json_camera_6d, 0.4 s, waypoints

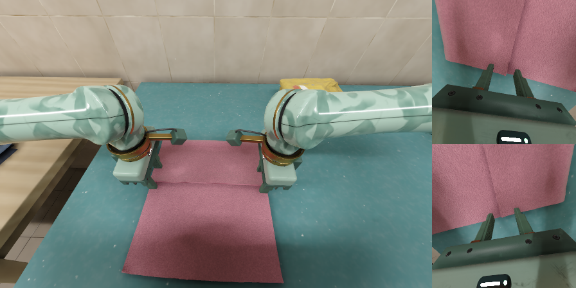R 114 83 409, -1 58 81, 4 -81 58, 44. L -151 75 414, 1 57 82, -4 82 -57, 44. Base. Head 0 49. Camera 399, 0 -66 -75
{"right": {"position": [0.114, 0.083, 0.409], "rotation": [-0.999, -0.037, 0.018, 0.041, -0.814, 0.580], "gripper": 0.044}, "left": {"position": [-0.151, 0.075, 0.414], "rotation": [0.999, 0.025, -0.028, -0.036, 0.821, -0.569], "gripper": 0.044}, "base": [0.000, 0.000, 0.000], "head": [-0.001, 0.851]}

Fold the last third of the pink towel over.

{"right": {"position": [0.109, 0.068, 0.359], "rotation": [-0.999, -0.036, 0.021, 0.041, -0.755, 0.655], "gripper": 0.044}, "left": {"position": [-0.154, 0.059, 0.366], "rotation": [0.999, 0.025, -0.029, -0.038, 0.754, -0.656], "gripper": 0.044}, "base": [-0.001, 0.000, 0.000], "head": [-0.002, 0.851]}
